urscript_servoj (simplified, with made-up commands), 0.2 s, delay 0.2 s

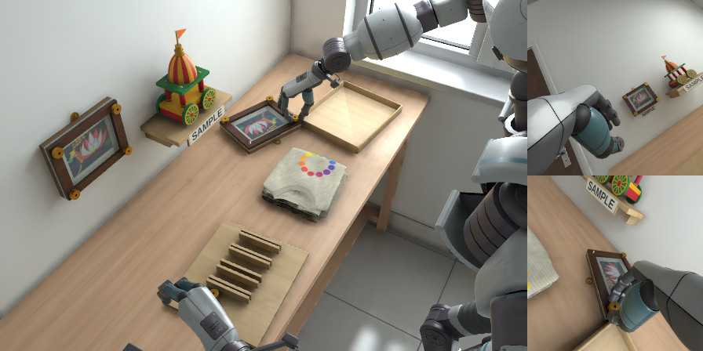R joints 107 63 -113 93 80 -26 10, 745 -375 55, -1 1 -100, 89 45 0, 15, tips 20 41 153, 33 76 154, 9 77 154. L joints 122 112 -130 129 -81 -20 150, 533 472 248, 75 -15 -64, -63 13 -77, 24, tips 21 -35 153, 30 -80 155, 6 -80 155. Torso joints 491. Base. Camera 115 820 1112, 38 -60 -71, -85 -53 -1
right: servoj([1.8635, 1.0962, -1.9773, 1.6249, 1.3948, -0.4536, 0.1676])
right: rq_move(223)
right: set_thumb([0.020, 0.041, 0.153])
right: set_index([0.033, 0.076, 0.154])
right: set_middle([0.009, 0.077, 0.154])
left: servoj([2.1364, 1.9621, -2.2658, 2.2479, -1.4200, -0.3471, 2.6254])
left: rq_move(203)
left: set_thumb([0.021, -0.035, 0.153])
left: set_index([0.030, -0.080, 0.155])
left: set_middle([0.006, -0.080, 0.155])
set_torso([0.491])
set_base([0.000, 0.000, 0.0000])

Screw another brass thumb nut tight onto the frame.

right: servoj([1.7981, 1.1013, -1.8894, 1.7268, 0.8454, -0.6631, 0.9726])
right: rq_move(254)
right: set_thumb([0.024, 0.059, 0.146])
right: set_index([0.032, 0.068, 0.152])
right: set_middle([0.008, 0.068, 0.150])
left: servoj([2.1364, 1.9630, -2.2621, 2.2492, -1.4167, -0.3446, 2.6233])
set_torso([0.490])
